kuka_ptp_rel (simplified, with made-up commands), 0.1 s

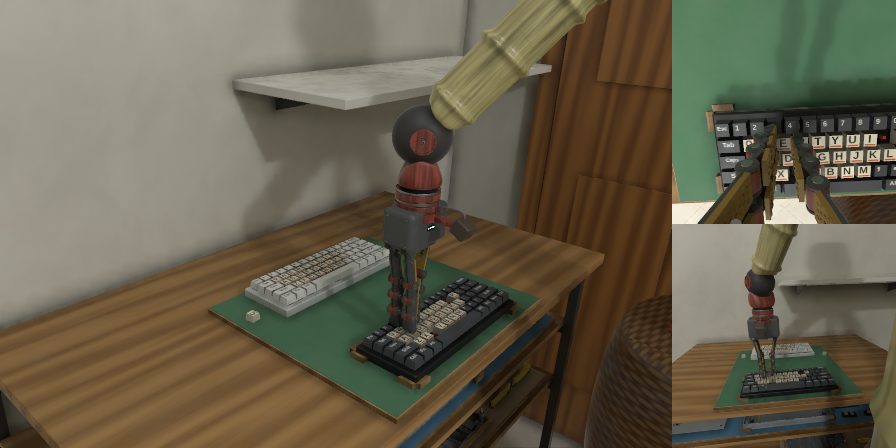R joints -46 2 35 102 0 41 36, 364 349 60, 0 0 -100, 18 -98 0, 14. Torso joints 95. Camera -173 912 512, 73 -57 -37, -61 -79 2

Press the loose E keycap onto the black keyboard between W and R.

PTP_REL {A1 0.03, A2 0.10, A3 -0.01, A4 -0.07, A5 0.12, A6 0.10, A7 0.00}
GRIP(29.3)
